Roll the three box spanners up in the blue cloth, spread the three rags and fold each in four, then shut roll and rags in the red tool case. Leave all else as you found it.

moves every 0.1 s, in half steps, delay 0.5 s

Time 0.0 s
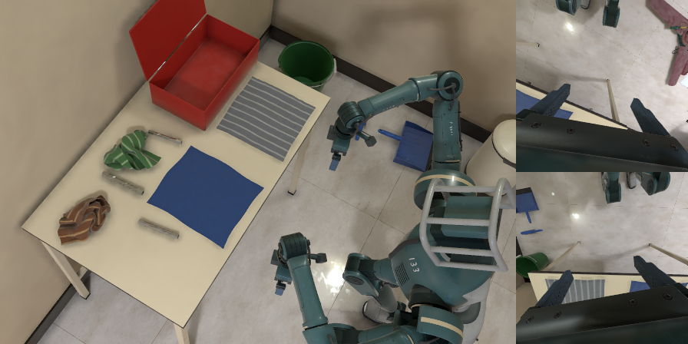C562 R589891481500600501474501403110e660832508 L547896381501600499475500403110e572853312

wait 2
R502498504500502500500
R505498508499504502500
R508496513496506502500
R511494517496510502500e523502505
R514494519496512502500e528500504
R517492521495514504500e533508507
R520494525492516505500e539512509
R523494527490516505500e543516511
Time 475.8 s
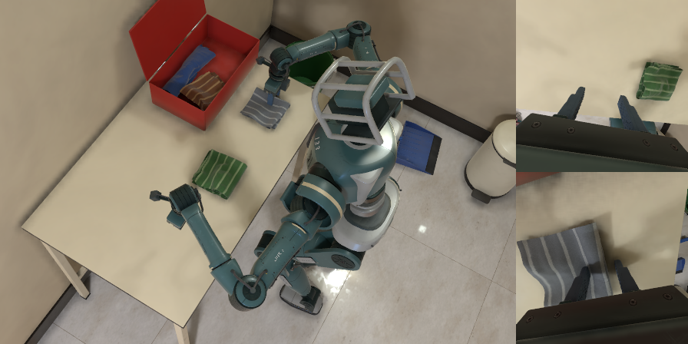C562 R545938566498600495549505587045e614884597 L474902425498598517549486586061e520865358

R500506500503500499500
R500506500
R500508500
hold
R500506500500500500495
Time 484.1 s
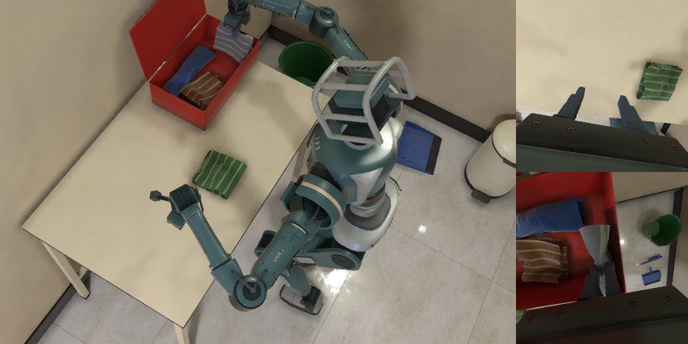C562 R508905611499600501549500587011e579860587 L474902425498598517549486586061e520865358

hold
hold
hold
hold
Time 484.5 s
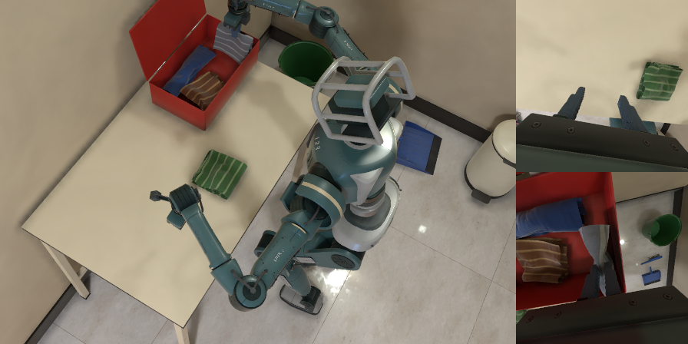C562 R508905611499600501549500587011e579860587 L474902425498598517549486586061e520865358

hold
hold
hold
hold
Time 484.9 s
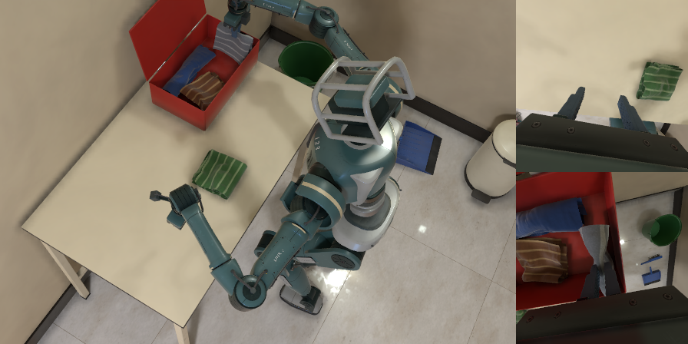C562 R508905611499600501549500587011e579860587 L474902425498598517549486586061e520865358

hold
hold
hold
R499512502501500498500
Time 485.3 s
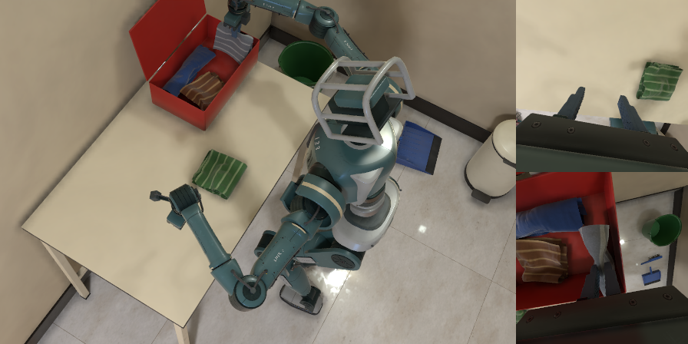C562 R508905611499600501549500587011e579860587 L474902425498598517549486586061e520865358

R501524503502500497500
R500528500503500495500
R499526497505500496500
R497522493507500497500
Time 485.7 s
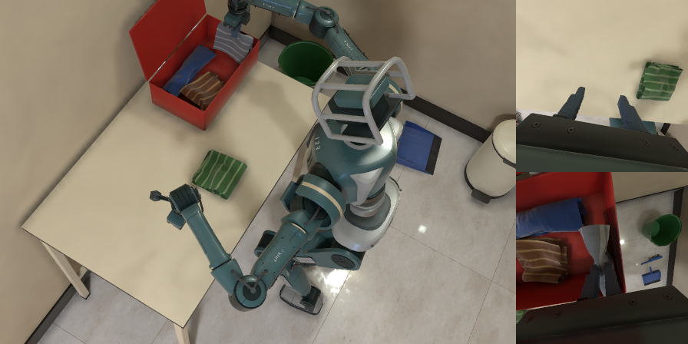C562 R508905611499600501549500587011e579860587 L474902425498598517549486586061e520865358

R495518490507500497500
R493514486505500496500
R490512482508500495500
R488508478508500495500
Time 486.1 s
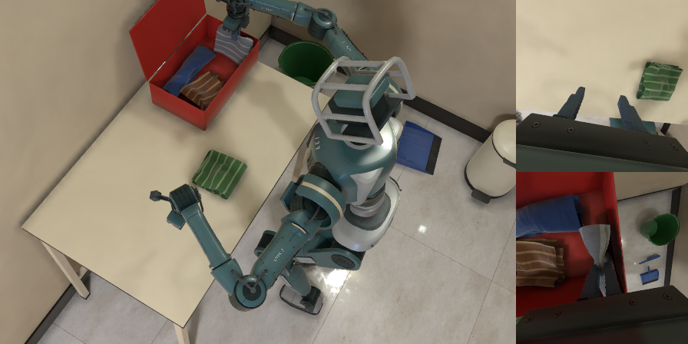C562 R508909611502600503549497587011e578861587 L474902425498598517549486586061e520865358

R486506477507500497500
R488504478507502497500
R488504478505500496500
R486504477505500496500
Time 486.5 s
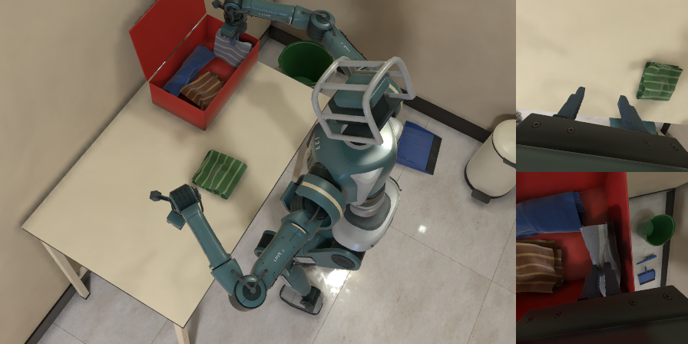C562 R507913609504600507549491587011e577863586 L474902425498598517549486586061e520865358

R486504477507500497500
R488504475507500497500
R488504475507500497500
R488506478507500497500
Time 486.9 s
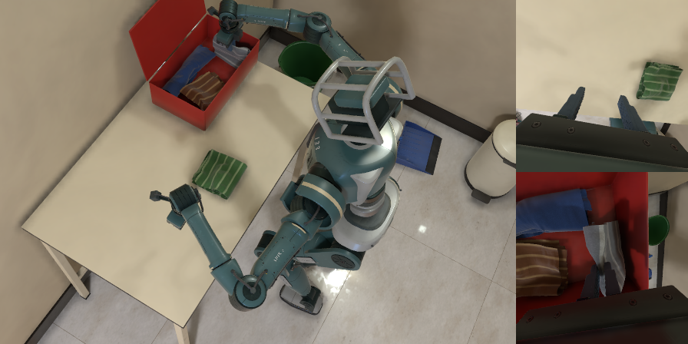C562 R504914603507599513549485586011e574863584 L474902425498598517549486586061e520865358

R487508480505500496500
R489510481505500496500
R490514482507500497500
R492518483506500499500
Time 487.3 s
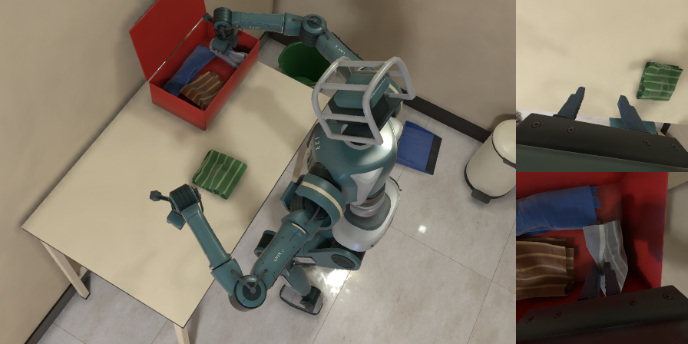C562 R501915598510598517548480585011e570863581 L474902425498598517549486586061e520865358

R493518486504500498500
R492518487505500496500
R492518487505500496500
R497512491
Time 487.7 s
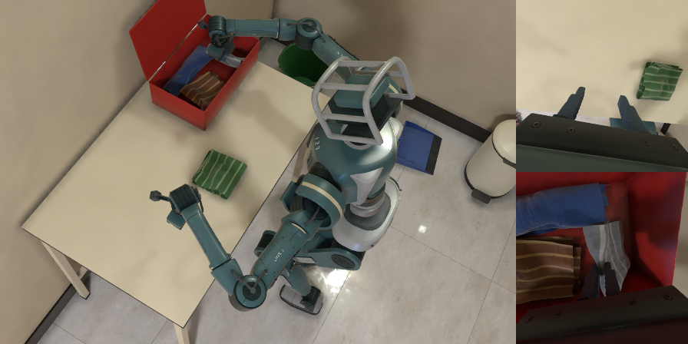C562 R498917594513597522548475584011e566863578 L474902425498598517549486586061e520865358

R499504497502500501500
hold
hold
hold
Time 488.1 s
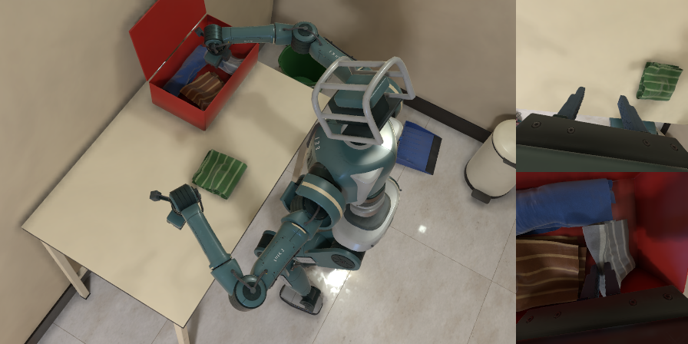C562 R496921590515595526547470583011e563865575 L474902425498598517549486586061e520865358

R496506495501500498500
R493512488504500498500
R491516485507498497500
R492516487507500497500
R493516488504500498500
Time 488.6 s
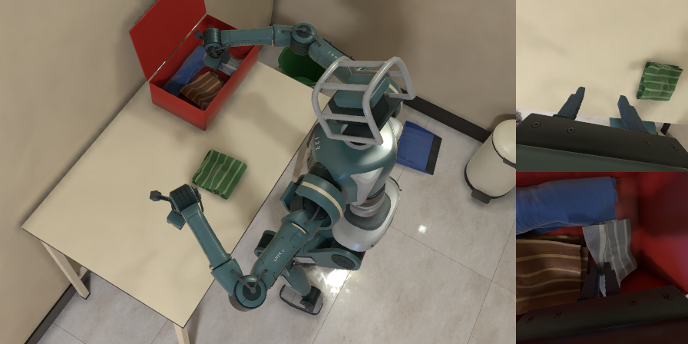C562 R496923590515595527547469583011e562866574 L474902425498598517549486586061e520865358

R493514488504500498500
R493514488504500498500
R493514488504500498500
R495514490504500498500
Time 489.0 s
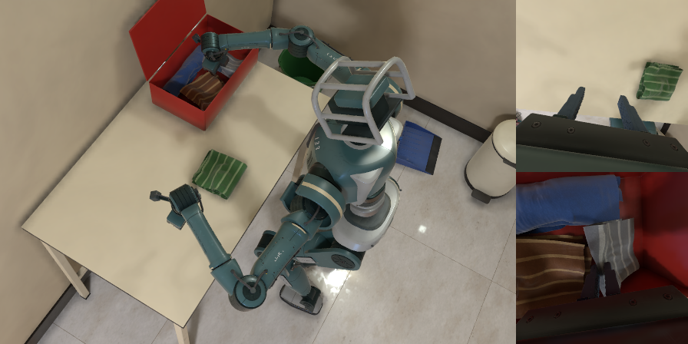C562 R495925588517594530546466582011e560867572 L474902425498598517549486586061e520865358

R494512491504500498500
R497508493
hold
hold
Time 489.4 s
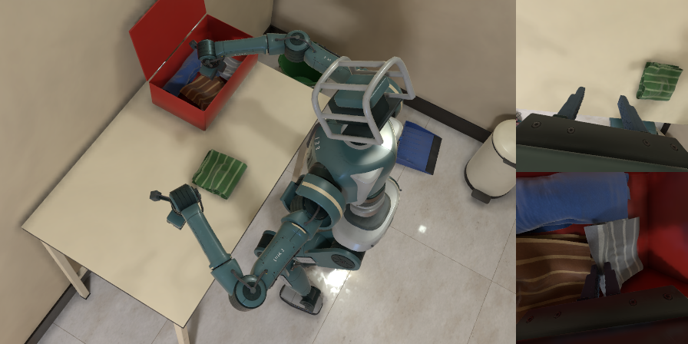C562 R493928585519593533546462581011e557869568 L474902425498598517549486586061e520865358

hold
R494500494
R490500486503500499500
R490500482
